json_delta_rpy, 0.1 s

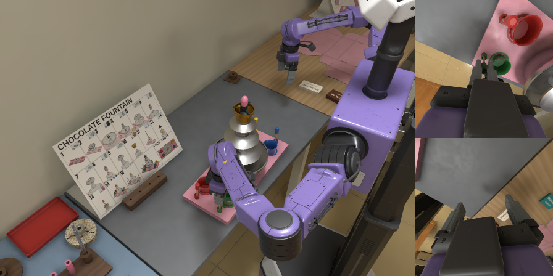R 410 -320 171, 0 0 -100, 66 -75 0, 94. L 369 326 91, 1 1 -100, 17 -99 0, 14. Base. Camera 31 993 1116, 36 -61 -71, -87 -50 0

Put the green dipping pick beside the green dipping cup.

{"left": {"grip": 0.30}}
